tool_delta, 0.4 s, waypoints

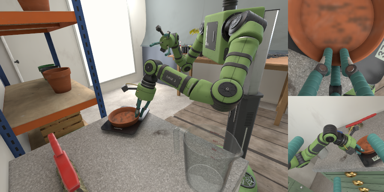R 80 81 824, -46 7 -89, -89 -2 46, 102. L -61 353 588, -38 92 -2, -51 -19 84, 15. Camera 1264, -4 41 91, 100 9 0

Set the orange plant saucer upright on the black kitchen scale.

R500499499500500500500 L500500500500500500512
